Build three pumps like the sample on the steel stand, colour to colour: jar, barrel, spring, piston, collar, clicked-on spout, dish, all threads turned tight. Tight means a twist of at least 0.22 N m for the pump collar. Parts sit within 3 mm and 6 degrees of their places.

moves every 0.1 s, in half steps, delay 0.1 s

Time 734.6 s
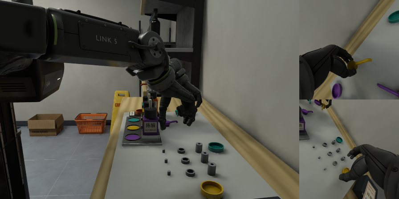C513 R515545374500600500588500548059t513503604i520575605m505575605r492533555l482532550e439493313 L543561481501600501404501529023t513481604i521445605m505445605r492467549l482466545e459493527

L405424467498550501500l500499498e457462553
L405426467499550502500
L405426467499550502500r500499499
L406428465499550502500
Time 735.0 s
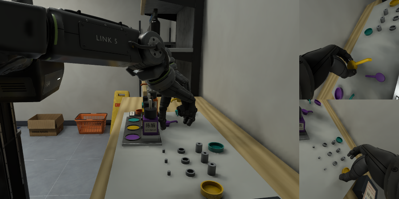C513 R515545374500600500588500548059t513503604i520575605m505575605r492533555l482532550e439493313 L528549475501600500416501555023t513481604i520445605m505445605r492466548l482465543e451486535

L403430466499550502500
L402432464499550502500
L403436466499550502500m500503499r499499499e473486522
L409446468499550502500
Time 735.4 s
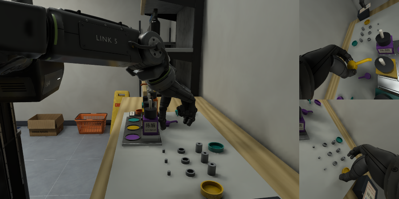C513 R515545374500600500588500548059t513503604i520575605m505575605r492533555l483532550e439492313 L514538470501600500433501574023t513481604i520445605m505445605r492465548l482465543e446485540

L421460471499548502500
L440482478499544502500
L460502487499536502500
L477508494498524501500
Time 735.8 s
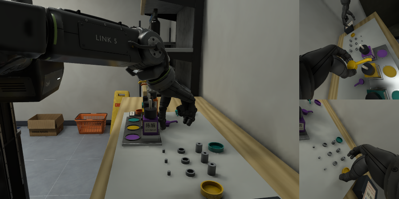C513 R515545374500600500588500548059t513503604i520575605m505575605r492533555l482532550e439492313 L500531464501600500459500591023t513481604i520445605m505445605r491464547l482465543e443484542

hold
hold
L496498501500500500500
hold
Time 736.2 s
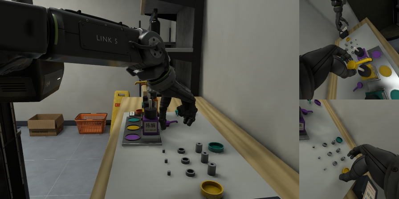C513 R515545374500600500588500548059t513503604i520575605m505575605r492533555l482532550e439492313 L498532463500600499466501594023t513481604i520445605m505445605r491464547l482465543e443486543

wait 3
L500500500
hold
L500500500
hold
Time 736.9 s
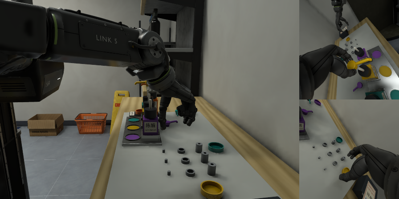C513 R515545374500600500588500548059t513503604i520575605m505575605r492533555l482532550e439492313 L498532463500600500465501594023t513481604i520445605m505445605r491464547l482465543e444486542

hold
hold
L494512498506498485500
L491526496510498472500
L487534494514498462500e488484507
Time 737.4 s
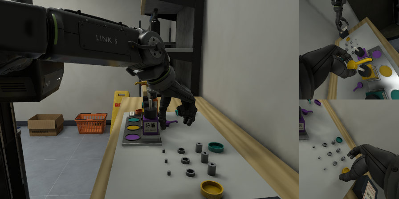C513 R515545374500600500588500548059t513503604i520575605m505575605r492533555l482532550e439492313 L498534463504600501465500594023t513481604i520445605m505445605r491464547l482465543e443485543

L486534496512500462500e491484502
L488528497510500472500
L492522498
L496514499
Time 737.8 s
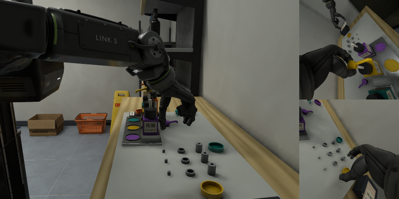C513 R515545374500600500588500548059t513503604i520575605m505575605r492533555l483532550e439492313 L497539462524597509464501593023t513481604i520445605m505445605r491464547l482465543e442483543

L498508501500502500500
L499504502497502505500
L503502503494500513500
L505500503492500521500
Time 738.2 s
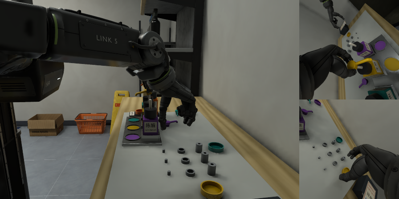C513 R515545374500600500588500548059t513503604i520575605m505575605r492533555l482532550e439492313 L497541462523597508465501594023t513481604i520445605m505445605r491464547l482465543e442484543

L507500504490500528500
L507500504489500532500
L505500503488500530500
L501500502492500521500
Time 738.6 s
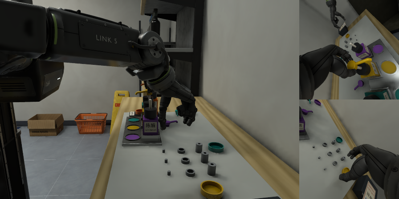C513 R515545374500600500588500548059t513503604i520575605m505575605r492533555l483532550e439492313 L498541463507600502465500594023t513481604i520445605m505445605r491464547l482465543e444487542

L499500502496500509500
L498498501
hold
hold
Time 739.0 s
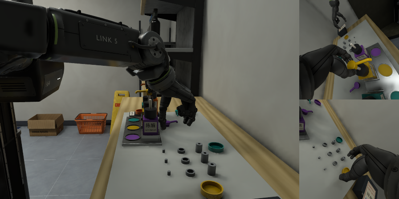C513 R515545374500600500588500548059t513503604i520575605m505575605r492533555l482532550e439492313 L498541463501600499465501594023t513481604i520445605m505445605r491464547l482465543e445488542

hold
L498502501
L498506501
L498506501
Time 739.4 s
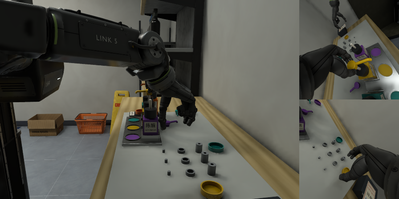C513 R515545374500600500588500548059t513503604i520575605m505575605r492533555l482532550e439492313 L498542463501600500465501594023t513481604i520445605m505445605r491464547l482465543e445488542

L498504501
L498502501
hold
hold
